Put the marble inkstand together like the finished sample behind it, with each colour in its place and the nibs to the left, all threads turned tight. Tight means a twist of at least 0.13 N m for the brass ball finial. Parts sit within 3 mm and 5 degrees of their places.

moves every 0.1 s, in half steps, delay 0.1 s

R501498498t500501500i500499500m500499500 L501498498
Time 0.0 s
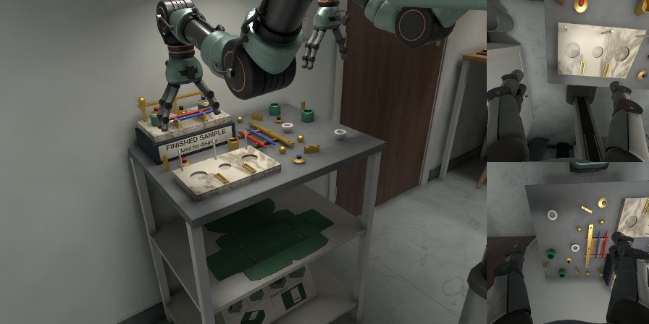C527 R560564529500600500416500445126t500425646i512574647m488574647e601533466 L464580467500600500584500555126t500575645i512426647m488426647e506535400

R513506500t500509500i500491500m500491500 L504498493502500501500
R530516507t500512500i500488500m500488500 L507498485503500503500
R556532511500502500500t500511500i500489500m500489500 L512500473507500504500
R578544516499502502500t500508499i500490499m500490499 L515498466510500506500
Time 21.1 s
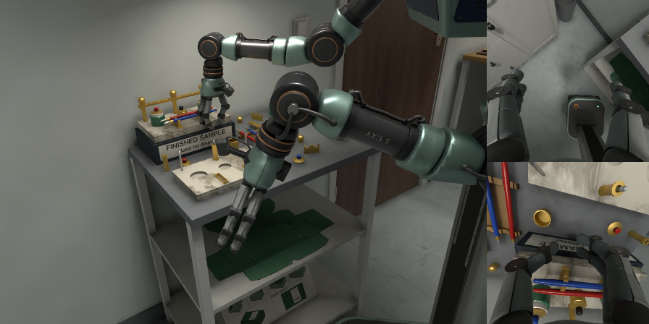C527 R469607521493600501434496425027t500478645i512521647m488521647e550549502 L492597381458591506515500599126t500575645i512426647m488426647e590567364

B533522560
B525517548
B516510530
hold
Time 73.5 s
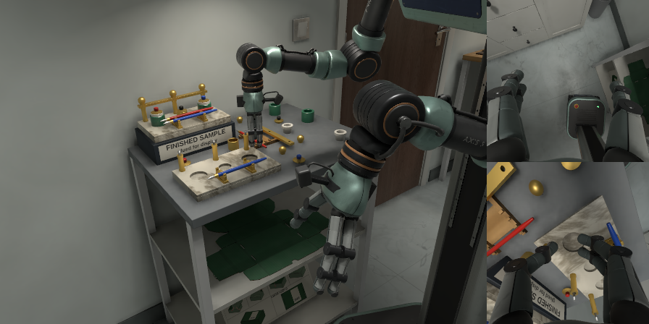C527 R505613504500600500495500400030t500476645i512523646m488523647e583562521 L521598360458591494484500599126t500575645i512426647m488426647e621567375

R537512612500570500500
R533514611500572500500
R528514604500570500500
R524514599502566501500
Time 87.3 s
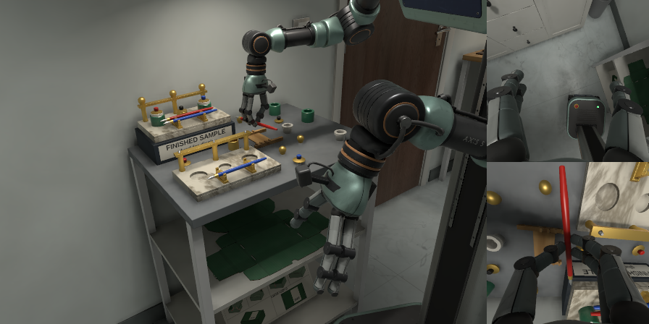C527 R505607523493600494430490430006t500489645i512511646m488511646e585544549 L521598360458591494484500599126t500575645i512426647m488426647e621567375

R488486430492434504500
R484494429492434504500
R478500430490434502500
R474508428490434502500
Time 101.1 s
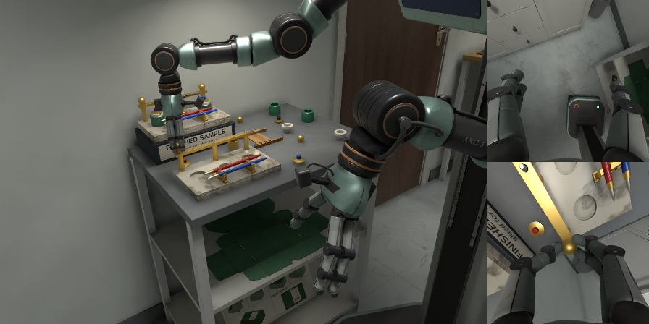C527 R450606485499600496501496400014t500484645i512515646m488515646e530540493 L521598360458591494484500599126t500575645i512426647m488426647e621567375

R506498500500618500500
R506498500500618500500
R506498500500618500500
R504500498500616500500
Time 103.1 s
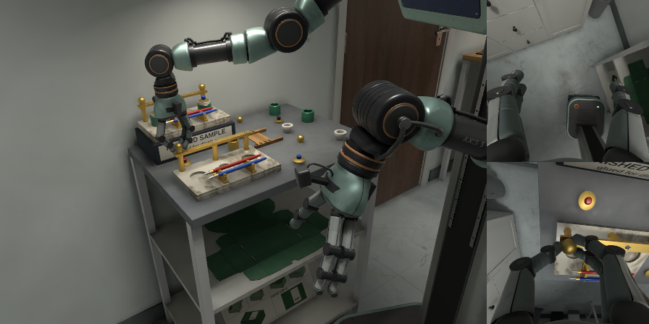C527 R450607484503600503575496566014t500484645i512515646m488515646e526535489 L521598360458591494484500599126t500575645i512426647m488426647e621567375

R504500501500534500500t500499500i500501500m500501500
Rt500498500i500502500m500502500
Rt500497500i500504500m500504500
R503498500500500500500t500497500i500505500m500505500
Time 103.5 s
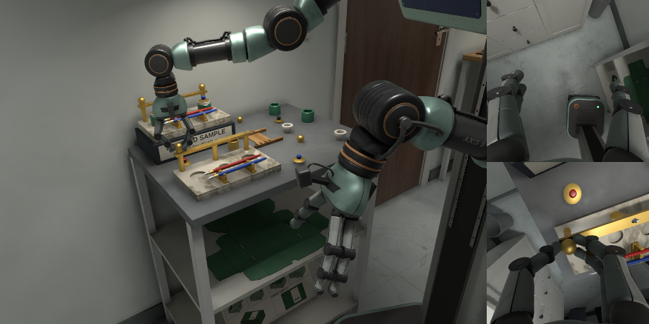C527 R450607484504600501596496527017t500482645i512516646m488516646e526534490 L521598360458591494484500599126t500575645i512426647m488426647e621567375

R503496500t500496500i500505500
Ri500504500m500503500
hold
R503496500500478500500m500501500
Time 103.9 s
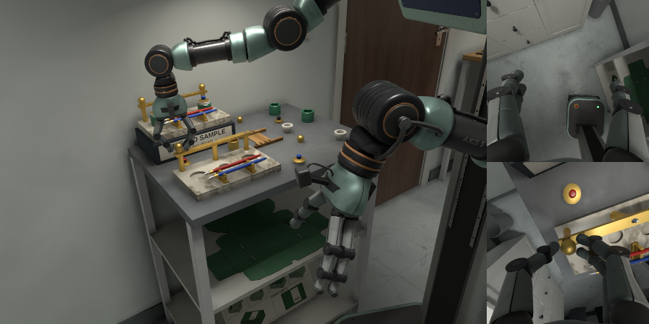C527 R450607484504600501596496527026t500478645i512521646m488521646e526534490 L521598360458591494484500599126t500575645i512426647m488426647e621567375

R503496500500434500500t500499500
R504498498499398502500
R505498497499382502500
R507498498499380502500
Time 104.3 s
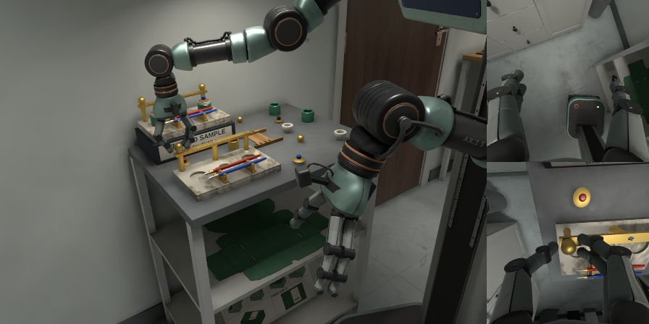C527 R450607484504600502585496553028t500477645i512522646m488522646e527535489 L521598360458591494484500599126t500575645i512426647m488426647e621567375

R506496500500382500500
R506498500500380500500
R503496500500378500500
R506498502498380499500
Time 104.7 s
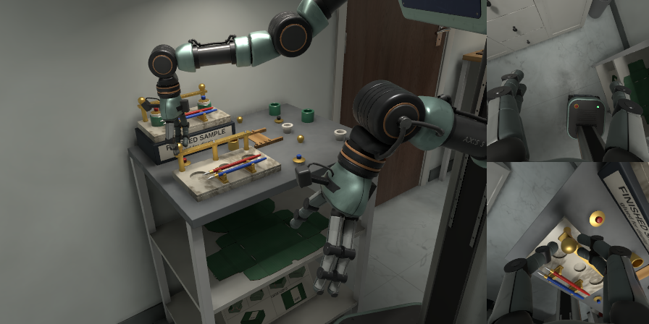C527 R450607484500600504507496600029t500476645i512522646m488522646e529538489 L521598360458591494484500599126t500575645i512426647m488426647e621567375

R506498502498380499500
R505498504498380499500
R503498503498380499500
R503498503498380499500
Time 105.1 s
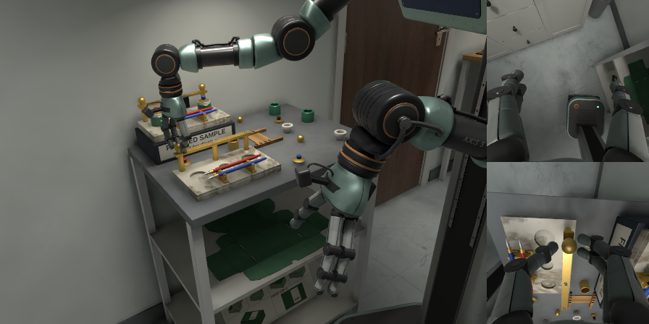C527 R451607484499600503431497572029t500476645i512522646m488522646e531541490 L521598360458591494484500599126t500575645i512426647m488426647e621567375

R503496503500380500500
R503496503500382500500
R503496503498382499500
R502498501498382499500
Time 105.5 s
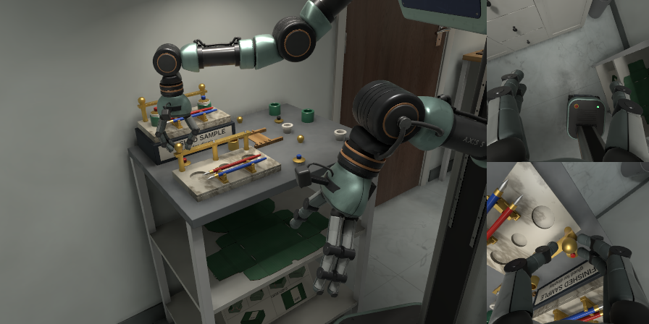C527 R451607484498600501400498496029t500476645i512522646m488522646e532542491 L521598360458591494484500599126t500575645i512426647m488426647e621567375

R502498501500382500500
R502498501500378500500
R500496503501378498500
R499496502501382498500
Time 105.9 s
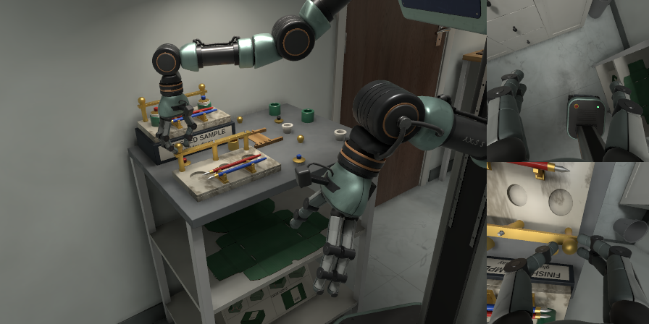C527 R451607485499600499428498431029t500476645i512522646m488522646e531541492 L521598360458591494484500599126t500575645i512426647m488426647e621567375

R500498500500382500500
R501498498500380500500
R501498498502380501500
R501496498502380501500t500505500i500495500m500496500
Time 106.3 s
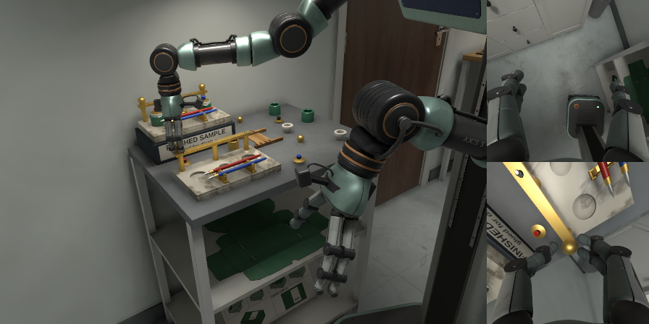C527 R450607485500600499513499401029t500476645i512522646m488522646e529539491 L521598360458591494484500599126t500575645i512426647m488426647e621567375

R501496498502380501500
R501498498500380500500t500505500
R501498498500378500500t500505500i500495500m500496500
R501498498499404502500t500505500i500495500m500496500
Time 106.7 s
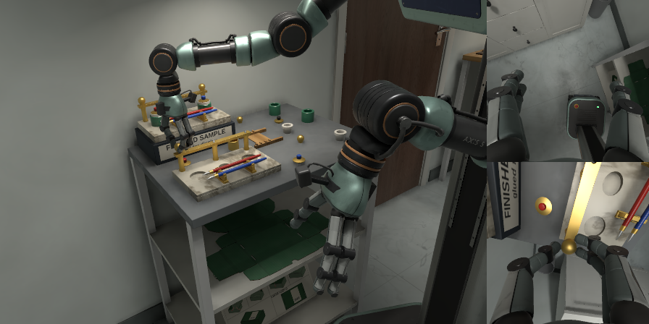C527 R450607485500600500583500444021t500481645i512518646m488519646e529538491 L521598360458591494484500599126t500575645i512426647m488426647e621567375

R504498498499448502500t500499500
R504498501500508500500t500503499i500498499m500499500
R504498501500564500500t500509496i500494497m500496498
R502498501500604500500t500516493i500491496m500492497
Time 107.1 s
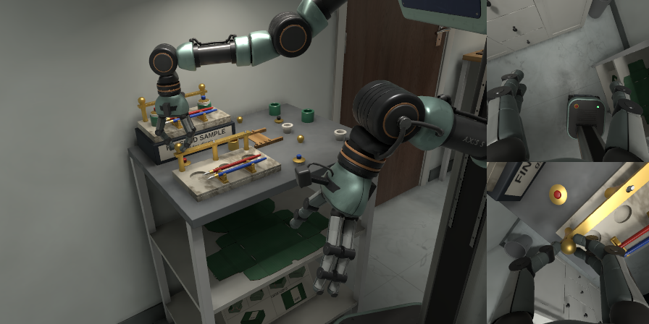C527 R450607484500600500598500480017t500481646i512515647m488516646e529539491 L521598360458591494484500599126t500575645i512426647m488426647e621567375

R503498503500618500500t500517493i500490496m500489496
R504496501500620500500i500490496
R504496501502616501500i500489496
R504496501502618501500
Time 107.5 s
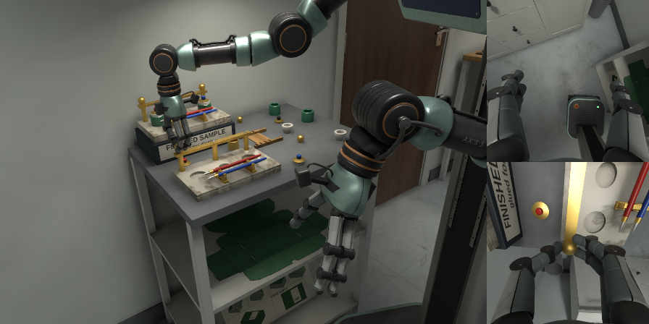C527 R450607485500600500565500424014t500484645i512515646m488516646e529539491 L521598360459591494484500599126t500575645i512426647m488426647e621567375

R504496501500618500500
R504496501500618500500
R504496501500618500500
R506496500500618500500
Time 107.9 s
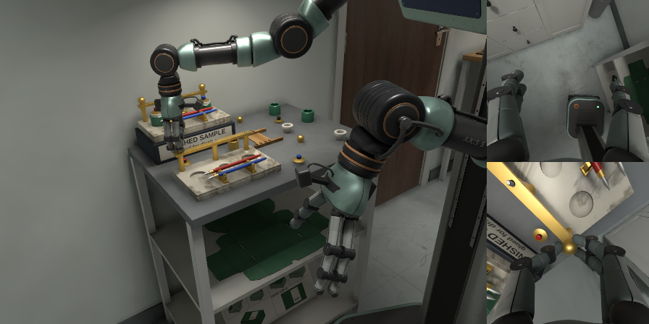C527 R450607485500600500478500402014t500484645i512515646m488516646e530539491 L521598360458591494484500599126t500575645i512426647m488426647e621567375

R506496500500620500500
R504496501500616500500
R504496501500620500500
R503496500500620500500
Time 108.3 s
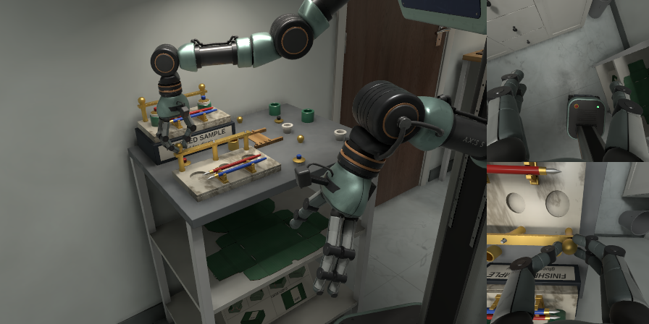C527 R451607484500600500414500449014t500485645i512515646m488516646e530540491 L521598360459591494484500599126t500575645i512426647m488426647e621567375

R503496500500618500500
R503496500500620500500
R503496500500620500500
R503496500501618498500
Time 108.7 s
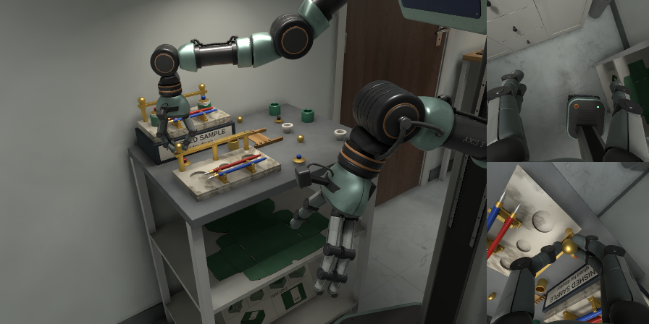C527 R451607484500600500404500529014t500484645i512515646m488516646e530540491 L521598360458591494484500599126t500575645i512426647m488426647e621567375

R504496501501616498500
R504496501500618500500
R504496501502620501500
R504496501500618500500
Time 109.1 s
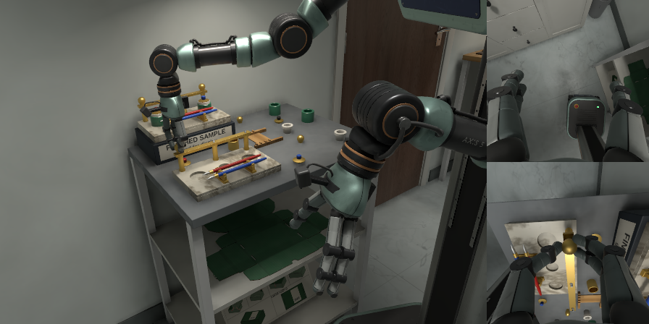C527 R450607484500600500457500590014t500484645i512515646m488516646e530539490 L521598360459591494484500599126t500575645i512426647m488426647e621567375

R504496501500616500500
R504496501500618500500
R504496501500620500500
R504496501500616500500
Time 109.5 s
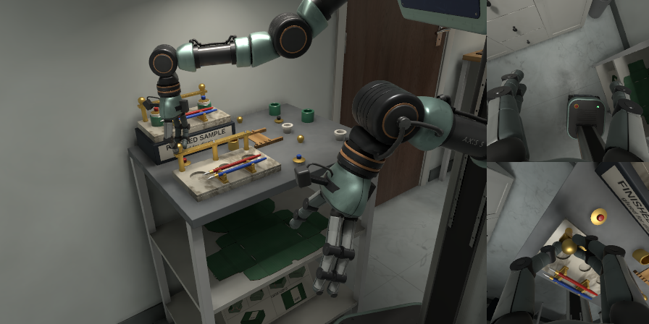C527 R450607484500600500537500593014t500484645i512515646m488516646e529539490 L521598360459591494484500599126t500575645i512426647m488426647e621567375

R504496501500620500500
R504496501500598500500t500508497i500494498m500494498
R504496501500558500500t500501500i500499500m500499500
R504496501500522500500t500499500i500501500m500501500
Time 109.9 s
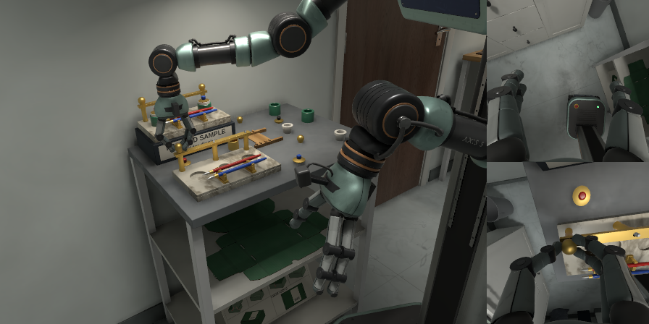C527 R450607484500600500592500540014t500484645i512515646m488516646e529539491 L521598360459591494484500599126t500575645i512426647m488426647e621567375

Rt500498500i500503500m500503500
Rt500497500i500504500m500504500
Rt500496499i500506500m500505500
Rt500495499
